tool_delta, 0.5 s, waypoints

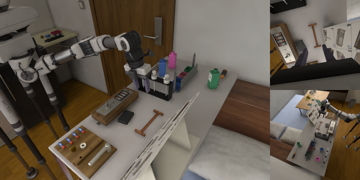R 0 461 647, 15 99 2, 78 -11 -62, 50. Base. Camera 679, -4 59 81, 100 7 0

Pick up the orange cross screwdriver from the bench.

R500500500 B537564499
